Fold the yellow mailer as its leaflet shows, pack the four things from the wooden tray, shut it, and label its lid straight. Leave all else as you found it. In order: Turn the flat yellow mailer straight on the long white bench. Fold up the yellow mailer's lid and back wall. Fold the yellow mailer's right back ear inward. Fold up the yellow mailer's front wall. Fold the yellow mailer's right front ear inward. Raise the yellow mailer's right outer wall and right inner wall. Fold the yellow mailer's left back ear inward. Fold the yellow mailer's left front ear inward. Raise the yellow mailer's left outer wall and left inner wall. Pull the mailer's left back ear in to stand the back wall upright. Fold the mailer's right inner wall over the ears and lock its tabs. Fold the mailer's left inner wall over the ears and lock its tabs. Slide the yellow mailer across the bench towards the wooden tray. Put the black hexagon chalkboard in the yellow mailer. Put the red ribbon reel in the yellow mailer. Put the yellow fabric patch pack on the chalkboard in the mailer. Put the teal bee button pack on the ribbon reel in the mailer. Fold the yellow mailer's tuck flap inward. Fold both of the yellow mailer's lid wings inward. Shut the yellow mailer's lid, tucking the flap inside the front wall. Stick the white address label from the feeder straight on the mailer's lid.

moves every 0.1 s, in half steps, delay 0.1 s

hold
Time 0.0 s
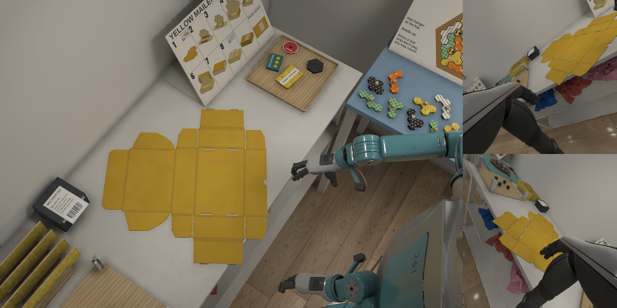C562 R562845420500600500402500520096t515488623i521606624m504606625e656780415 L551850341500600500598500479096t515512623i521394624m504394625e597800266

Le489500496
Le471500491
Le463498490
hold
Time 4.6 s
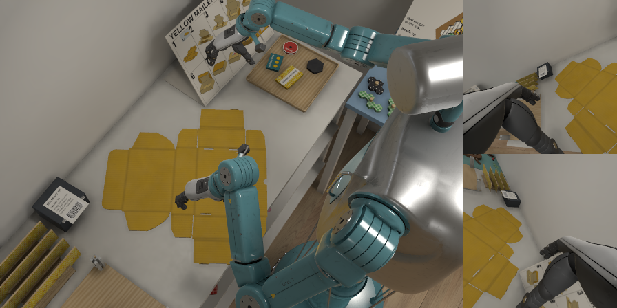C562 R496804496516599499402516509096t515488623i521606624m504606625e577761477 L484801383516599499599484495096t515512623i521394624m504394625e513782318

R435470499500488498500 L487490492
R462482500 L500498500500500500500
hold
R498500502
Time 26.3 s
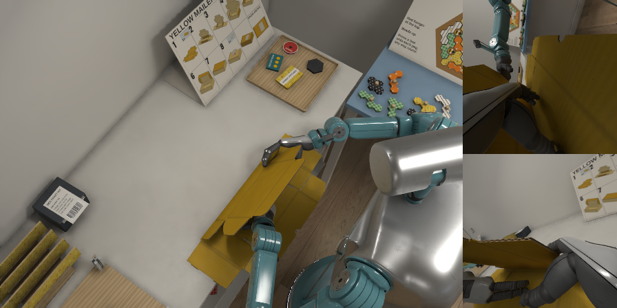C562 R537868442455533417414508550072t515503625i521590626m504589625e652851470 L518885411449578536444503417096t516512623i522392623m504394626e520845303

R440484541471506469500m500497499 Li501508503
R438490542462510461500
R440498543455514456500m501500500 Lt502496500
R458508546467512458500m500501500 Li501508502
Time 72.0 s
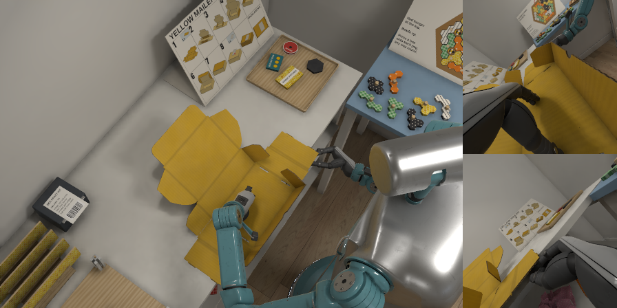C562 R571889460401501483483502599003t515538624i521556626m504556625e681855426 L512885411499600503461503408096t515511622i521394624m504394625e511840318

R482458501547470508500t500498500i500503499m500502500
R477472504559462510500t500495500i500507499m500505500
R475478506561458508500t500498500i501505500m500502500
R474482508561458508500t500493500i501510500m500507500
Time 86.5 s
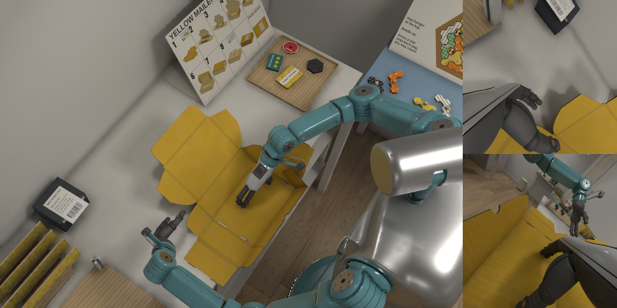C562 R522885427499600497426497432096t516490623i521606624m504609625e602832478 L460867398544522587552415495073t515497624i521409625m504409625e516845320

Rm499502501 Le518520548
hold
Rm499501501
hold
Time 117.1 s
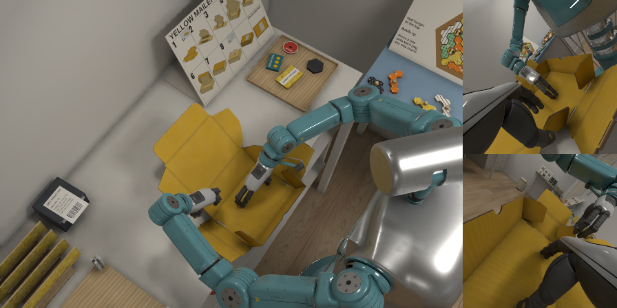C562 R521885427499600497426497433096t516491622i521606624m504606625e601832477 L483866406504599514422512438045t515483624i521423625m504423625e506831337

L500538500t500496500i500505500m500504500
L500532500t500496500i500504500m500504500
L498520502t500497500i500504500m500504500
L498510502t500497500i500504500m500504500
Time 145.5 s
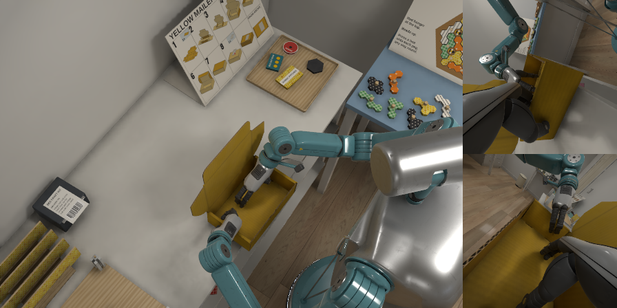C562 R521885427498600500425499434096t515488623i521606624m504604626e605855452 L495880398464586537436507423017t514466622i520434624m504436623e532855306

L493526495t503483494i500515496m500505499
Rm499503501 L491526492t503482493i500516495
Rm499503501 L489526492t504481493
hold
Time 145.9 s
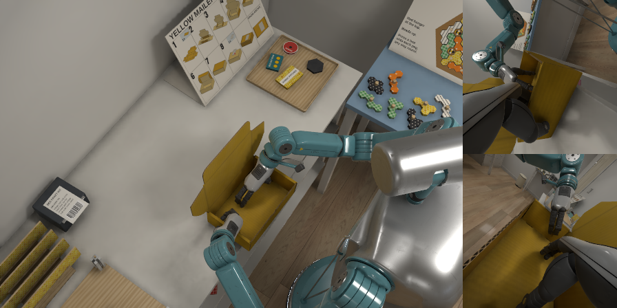C562 R521885427498600500425499434096t515488623i521606624m504604625e605855452 L495880398463586536437506423015t514465622i520434624m504436623e532855306

Rm499504501 L491526494t504480492i500518494m501506498
L491528494
Lt504478492i501519494
Rm499505501 L490528496
Lt505477490i500520493m500507498
L491530494
Rm499506500 Lt505475489i499522492m500508497
hold
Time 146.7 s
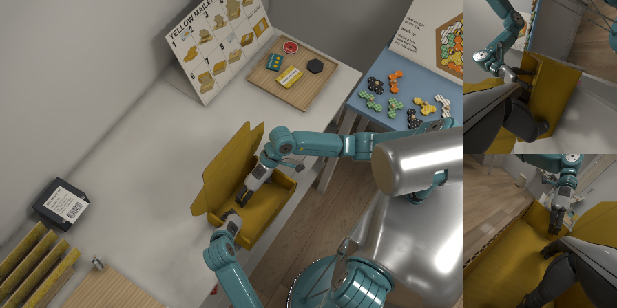C562 R521885427498600500425499434096t515488623i521606624m504605626e605855452 L495880397463585537437506423015t514465622i519434624m504436623e532855306

Lt505474488i501523492
Rm499506500 Lt505473487m501509497
Lt506472487i501524491
hold
Rm499507500 Lt505471485i499525490m500510496
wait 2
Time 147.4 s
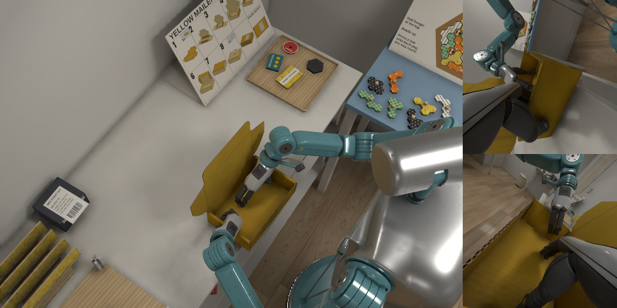C562 R521885427498600500425499434096t515487623i521606624m504606625e606855452 L495880398463585537437506422014t515464621i522434624m504436623e532855306

hold
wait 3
Rm498508499
hold
hold
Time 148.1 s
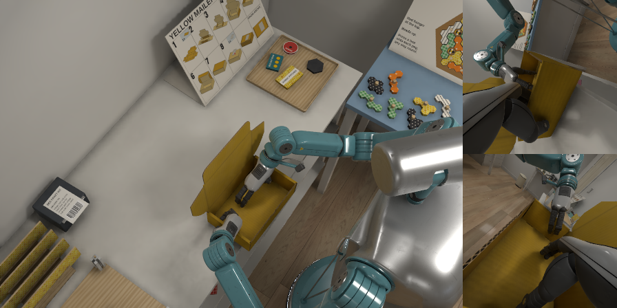C562 R521885427498600500425499434096t515487623i521606624m504606625e606855452 L495880398463585537437506422014t515464621i522435624m504436623e532855306

hold
Rm499508500
hold
hold
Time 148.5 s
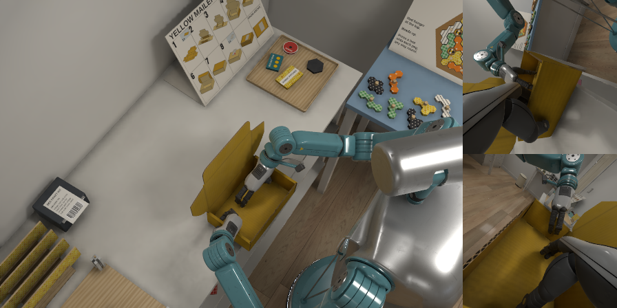C562 R521885427499600500425499434096t515487623i521606624m504606625e606855452 L495880398463585537437506422014t515464621i522435624m504436623e532855306

hold
hold
hold
hold
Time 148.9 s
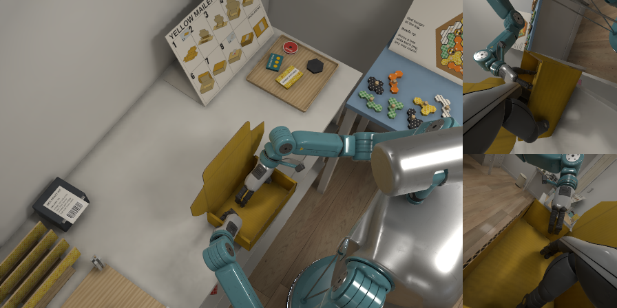C562 R521885427499600500425499434096t515487623i521606624m504606625e606855452 L495880398463585537437506422014t515464621i522435624m504436623e532855306

hold
hold
hold
Rm498509500
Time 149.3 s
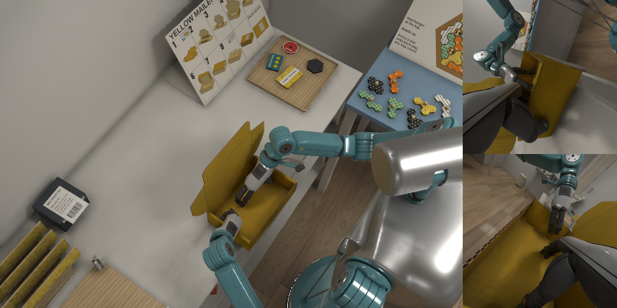C562 R521885427499600500425499434096t515487623i521606624m504606625e606855452 L494880398463585537437506422013t515464621i522435624m504437623e532855306

Rm498509501
hold
hold
hold
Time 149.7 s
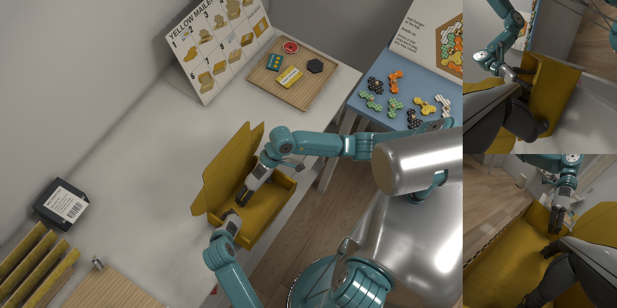C562 R521885427498600500425499434096t515487623i521606624m504607626e606855452 L494880398463585537437506422013t515464621i522435624m504437623e532855306

hold
hold
Rm499506499
hold
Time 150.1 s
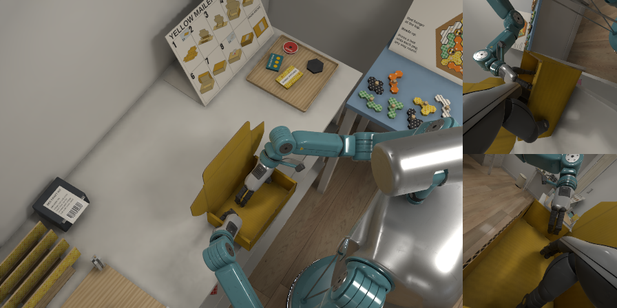C562 R521885427498600500425499434096t515487623i521606624m504609626e606855452 L494880398463585537437506422013t515464621i522435624m504437623e532855306

Rm499504499
Rm499503499
Rm499501499
Rm499500500
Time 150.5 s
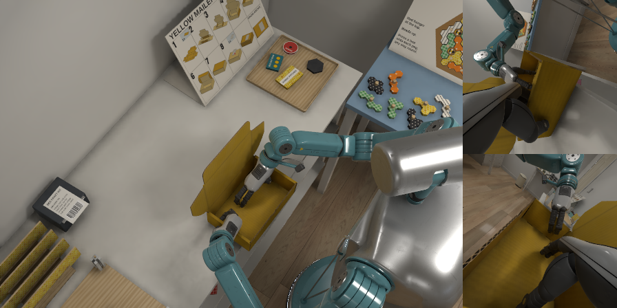C562 R521885427499600500425499434096t515487623i521606624m503611624e606855452 L494880398463585537437506422013t515463621i522435624m504437623e532855306

Rm500499501
Rm500499502
Rm500498502
Rm500497502
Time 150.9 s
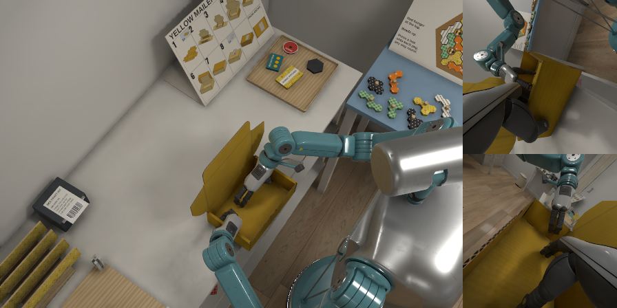C562 R521885427499600500425499434096t515487623i521606624m504610624e605855452 L494880398463585537437506422012t515463621i522436624m504437623e532855306

Rm500497502
Rm500496503
hold
Rm500495503
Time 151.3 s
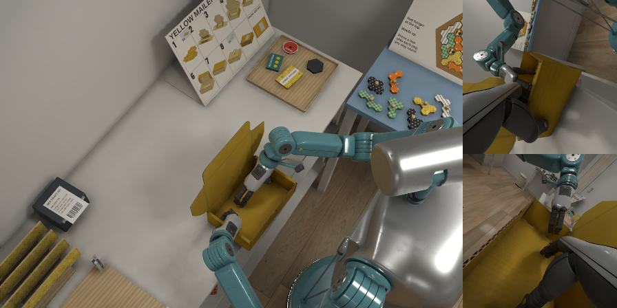C562 R521885427499600500425499434096t515487623i521606624m504609625e605855452 L494880397463585537437506422012t515463621i522436624m504437623e532855306

hold
Rm501494502
Rm501494502
hold
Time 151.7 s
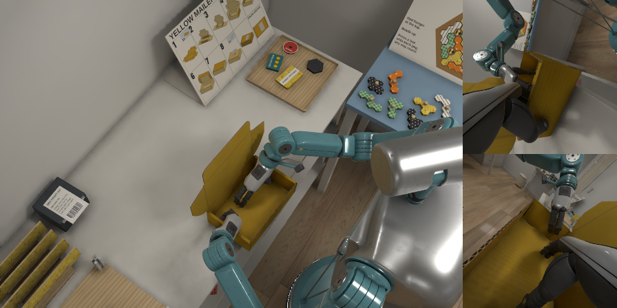C562 R520885427498600500425499434096t515487623i521606624m504609625e605855452 L494880397463585537437506422012t515463621i522436624m504437622e532855306

Rm501493503
hold
Rm501492503
hold
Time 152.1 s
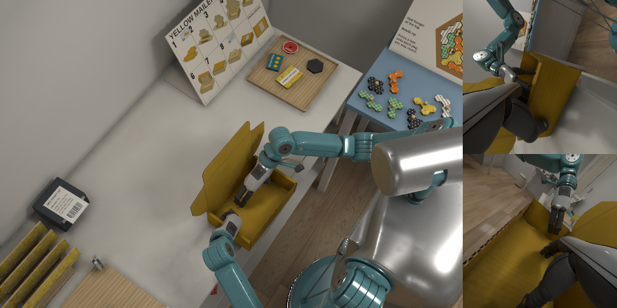C562 R520885427498600500425499434096t515487623i521606624m504608625e605855452 L494880397463585537437506422012t515463621i522436624m504437622e532855306

hold
Rm501492502
Rm500491502
hold
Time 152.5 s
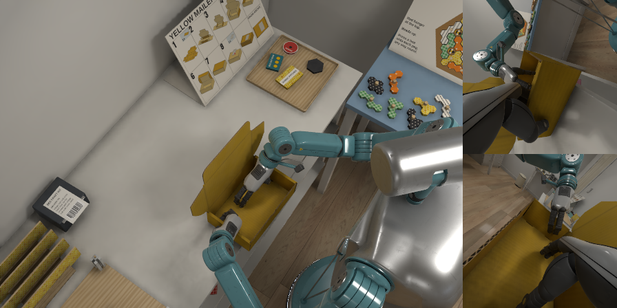C562 R520885427498600500425499434096t515487623i521606624m504608625e605855452 L494880397463585537437506422011t515463621i522436624m504437622e532855306

hold
Rm501491502
hold
Rm501490502
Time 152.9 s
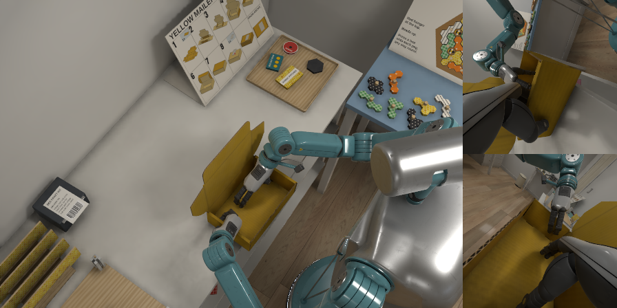C562 R520885427498600500425499434096t515487623i521606624m504608625e605855452 L494880397463585537437506422011t515463621i522437623m504438622e532855306

hold
hold
hold
hold
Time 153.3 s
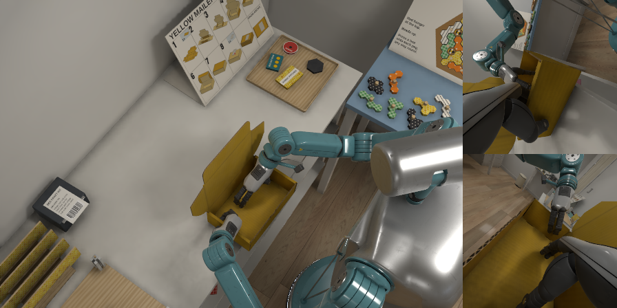C562 R520885427498600500425499434096t515487623i521606624m504607625e605855452 L494880397463585537437506422010t515463621i522437623m504438622e532855306

Rm501489502
hold
hold
Rm501489503
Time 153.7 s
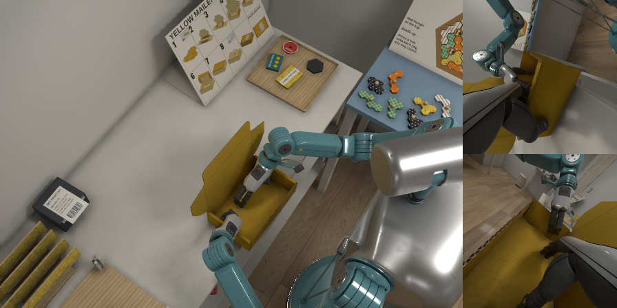C562 R520885427498600500425499434096t515487623i521606624m504607625e605855452 L494880397463585537437506422010t515462620i522438623m504438622e532855306

hold
hold
hold
Rm502488503
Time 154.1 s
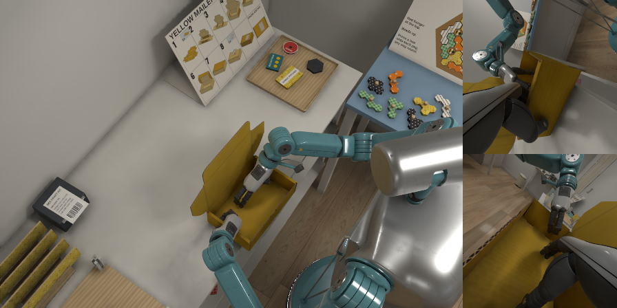C562 R520885427498600500425499434096t515487623i521606624m504607625e605855452 L494880397463585536437506422009t515462620i522438623m504439622e532855306

hold
Lt505474488i497520493m501509499
hold
hold
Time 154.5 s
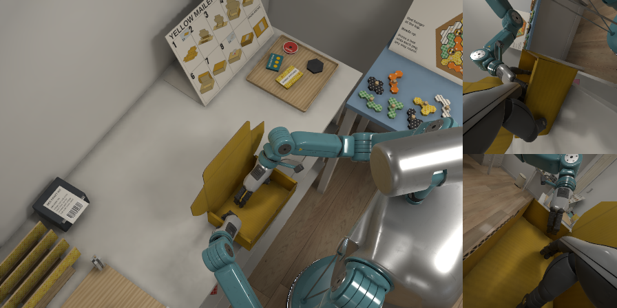C562 R520885427498600500425499434096t515487623i521606624m504606626e605855452 L494881397463586536437505422003t512459620i517441624m504441623e532855306

Lt508473487i502522490m500509496
hold
Rm501490502
hold
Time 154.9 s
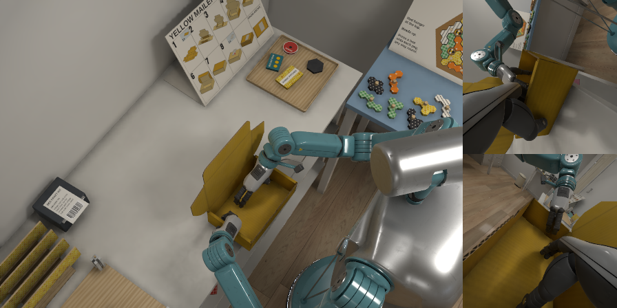C562 R520885427498600500425499434096t515487623i521606624m505606626e605855452 L494881397463586536437505422003t514459621i525442624m504441624e532855306

Li495520490
hold
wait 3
Rm500490502
hold
